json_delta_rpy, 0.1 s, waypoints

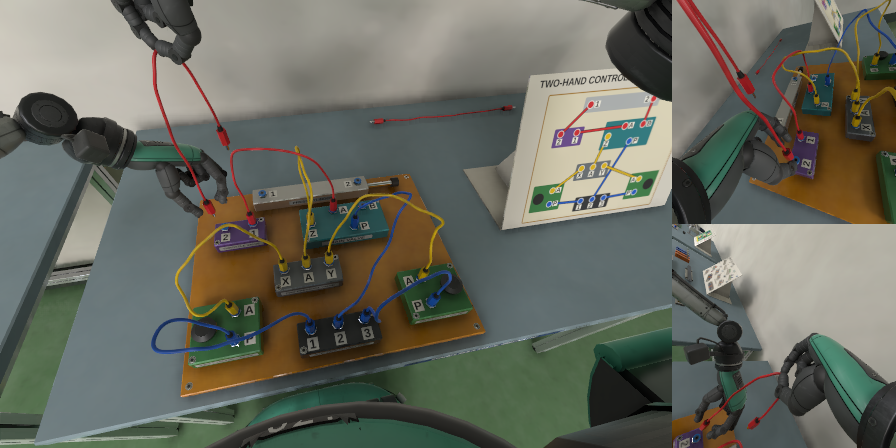R 508 112 1156, 26 30 -92, 59 70 40, 0, tips 18 39 107, 19 52 108, 7 45 63, -10 43 56, -22 42 51. L 481 134 920, -27 -20 -94, -58 81 0, 29, tips 15 -25 125, 24 -69 126, 7 -69 125, -10 -40 66, -21 -39 59. Base. Head -11 49. Camera 117 -15 1315, 57 -13 -81, -20 -98 2

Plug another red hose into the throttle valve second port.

{"right": {"position": {"x": 0.5, "y": -0.3, "z": -0.4}, "rotation": {"roll": -0.4, "pitch": 0.0, "yaw": 0.4}, "thumb": {"thumb_x": 0.7, "thumb_y": 7.3, "thumb_z": -4.4}, "index": {"index_x": 1.8, "index_y": -6.3, "index_z": -4.5}, "middle": {"middle_x": 0.0, "middle_y": -0.2, "middle_z": -0.2}, "ring": {"ring_x": -0.1, "ring_y": 0.3, "ring_z": -0.2}, "little": {"little_x": 0.5, "little_y": -0.2, "little_z": 0.5}}, "left": {"position": {"x": 0.0, "y": -0.1, "z": 0.3}, "rotation": {"roll": 0.3, "pitch": -0.2, "yaw": 0.3}, "grip": 0.25, "thumb": {"thumb_x": 0.0, "thumb_y": -5.0, "thumb_z": 0.0}, "index": {"index_x": 0.0, "index_y": 4.0, "index_z": 0.0}, "middle": {"middle_x": 0.0, "middle_y": 3.0, "middle_z": 0.0}, "ring": {"ring_x": -0.1, "ring_y": -0.3, "ring_z": -0.8}, "little": {"little_x": 0.5, "little_y": -0.2, "little_z": -0.2}}, "base": {"forward": -0.3, "left": 0.0, "turn_left": 0.0}}
